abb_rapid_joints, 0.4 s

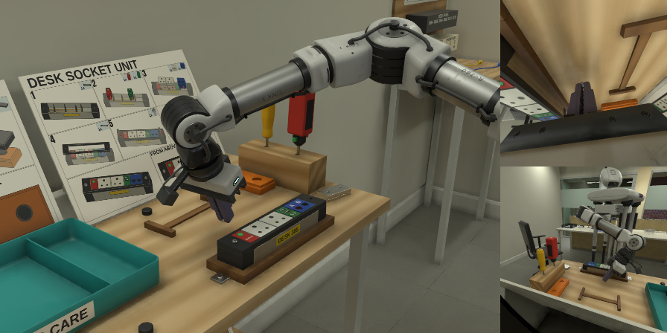R joints -4 109 -110 86 -85 96 -32, 706 306 839, 22 -41 -88, 89 45 2, 3. Torso joints 544. Base. Camera -115 748 1281, 80 -48 -35, -51 -86 1
MoveAbsJ [-3.8,108.9,-109.6,85.7,-84.5,96.0,-31.8], vmax, fine, tool0;
g_MoveTo 3.1;
Set_torso [544.2];
Set_base [0.0,0.0,0.0];

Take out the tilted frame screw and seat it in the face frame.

MoveAbsJ [-6.2,108.4,-111.0,84.2,-85.3,97.2,-31.6], vmax, fine, tool0;
g_MoveTo 5.1;
